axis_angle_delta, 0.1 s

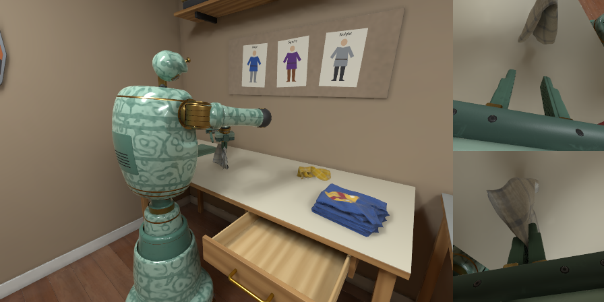R 435 -36 940, 7 11 -99, 84 -55 0, 3. L 537 132 959, -34 -56 -76, -86 52 0, 38. Base. Camera -505 -886 1320, 72 63 -29, 66 -75 -1

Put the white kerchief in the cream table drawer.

right position: -1.3 -2.9 0.1; rotation: 0.20 0.37 -0.91 6.1; gripper: 0.6
left position: 0.0 -0.1 0.0
base: 0.0 0.0 0.0
